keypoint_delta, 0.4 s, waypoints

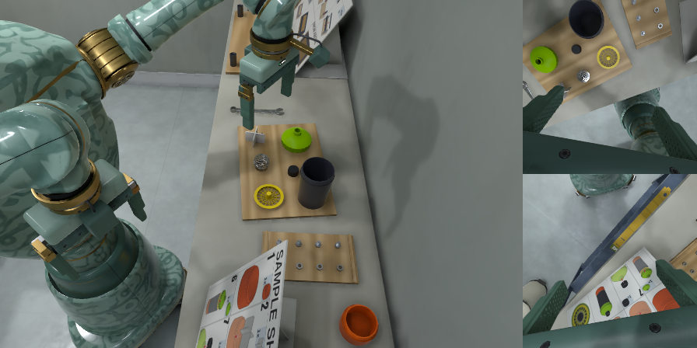R -215 475 245, 0 100 0, 61 0 79, 110. L 23 459 526, 0 100 0, -61 0 -79, 110. Base. Camera 781, 2 79 62, 100 -2 0

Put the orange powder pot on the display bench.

R500500500 L499500500501500500501500500 B531504457
